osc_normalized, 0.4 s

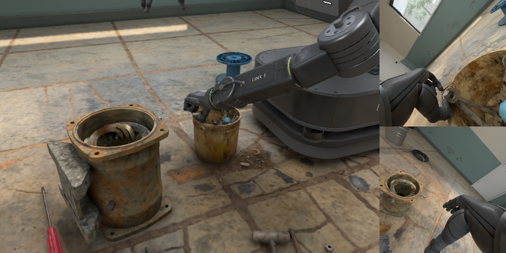R 567 -34 460, 0 0 -100, 100 0 0, 81, tips 13 -10 103, 18 89 104, 3 90 105, -11 90 102, -24 88 86. L 502 10 147, 20 -31 -93, -36 86 -36, 11, tips 14 -22 91, 15 -54 91, 5 -37 56, -8 -35 50, -18 -34 45. Camera 784 814 613, -27 -82 -51, -95 32 -1

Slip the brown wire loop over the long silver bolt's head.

[0.000, 0.000, 0.000, 0.000, 0.000, 0.000, -1.00, 0.000, 0.000, 0.000, 0.000, 0.000, 0.000, 0.000, 0.000, 0.000, 0.000, 0.000, 0.000, 0.000, 0.000, 0.000, 0.002, -0.011, -0.021, 0.228, 0.096, 0.024, 0.81, 0.000, 0.000, 0.000, 0.000, 0.000, 0.000, 0.000, 0.000, 0.000, 0.000, 0.000, 0.000, 0.000, 0.000, 0.000]
